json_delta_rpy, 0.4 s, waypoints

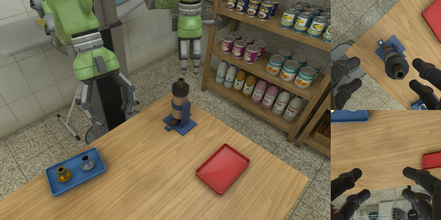R 587 -259 250, 42 -5 -90, 12 99 0, 59, tips 18 -42 147, 18 33 147, -18 33 147, -18 -33 147. L 525 40 237, 9 -2 -100, 79 -60 8, 75, tips 18 46 147, 18 -45 147, -18 -45 147, -18 45 147. Base. Camera 953 -398 625, -55 45 -70, 63 78 0

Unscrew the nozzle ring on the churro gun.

{"right": {"position": {"x": 0.1, "y": 0.0, "z": -0.2}, "rotation": {"roll": 0.0, "pitch": 0.0, "yaw": 0.1}, "grip": 0.32, "thumb": {"thumb_x": 0.0, "thumb_y": 8.4, "thumb_z": -1.0}, "index": {"index_x": 0.0, "index_y": -9.5, "index_z": -2.0}, "middle": {"middle_x": 0.0, "middle_y": -9.5, "middle_z": -2.0}, "ring": {"ring_x": 0.0, "ring_y": 9.5, "ring_z": -2.0}}, "left": {"position": {"x": 6.5, "y": -38.9, "z": -5.0}, "rotation": {"roll": 1.8, "pitch": 4.0, "yaw": -38.7}, "thumb": {"thumb_x": 0.0, "thumb_y": 0.0, "thumb_z": 0.1}, "index": {"index_x": 0.0, "index_y": -0.5, "index_z": 0.0}, "middle": {"middle_x": 0.0, "middle_y": -0.5, "middle_z": 0.0}, "ring": {"ring_x": 0.0, "ring_y": 0.5, "ring_z": 0.0}}, "base": {"forward": -0.1, "left": -0.1, "turn_left": 0.0}}
